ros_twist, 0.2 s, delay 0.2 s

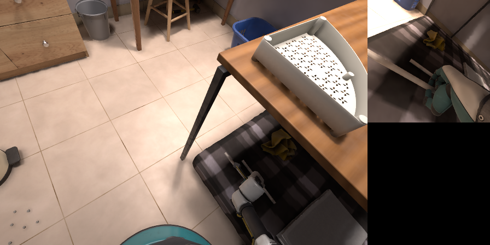R 355 -506 166, 0 0 -100, 28 -96 0, 0, tips 17 36 105, 19 58 107, 6 44 65, -10 40 59, -21 38 54. Base. Head -17 32. Camera 313 -30 1018, 44 -25 -86, -26 -96 15

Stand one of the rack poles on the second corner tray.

twist: {linear: {x: -0.090, y: 0.080, z: 0.087}, angular: {x: -0.01, y: 0.14, z: 0.33}}
gripper: {position: 0.000}
thumb: {thumb_x: 0.000, thumb_y: 0.000, thumb_z: 0.000}
index: {index_x: 0.000, index_y: 0.000, index_z: 0.000}
middle: {middle_x: 0.000, middle_y: 0.000, middle_z: 0.000}
ring: {ring_x: 0.000, ring_y: 0.000, ring_z: 0.000}
little: {little_x: 0.000, little_y: 0.000, little_z: 0.000}
cmd_vel: {linear: {x: 0.000, y: 0.000}, angular: {z: 0.00}}
head: {pan: 0.00, tilt: 0.00}
